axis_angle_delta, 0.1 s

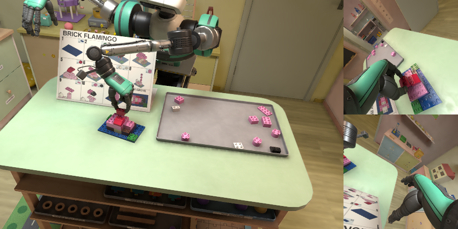R 497 -360 1106, 0 0 -100, 100 0 0, 96, tips 15 -12 123, 21 106 124, 4 106 125, -13 107 122, -28 104 102. L 604 -3 896, -1 1 -100, -7 -100 0, 15, tips 16 -25 124, 16 -65 125, 7 -45 62, -10 -43 56, -22 -42 51. Base. Camera 1286 357 1499, -75 -18 -63, -29 95 7

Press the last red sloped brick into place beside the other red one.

right position: 0.0 0.0 0.0; rotation: -0.06 1.00 0.00 0.1; thumb: 0.0 0.0 0.0
left position: -0.1 0.1 -0.1; rotation: -0.59 -0.29 -0.75 0.1; gripper: 0.0; thumb: 0.4 -3.1 -1.1; index: 0.5 3.0 -1.3; middle: 0.0 0.0 0.1; ring: 0.0 0.0 0.0; little: 0.0 0.0 0.0
base: 0.0 0.0 0.0
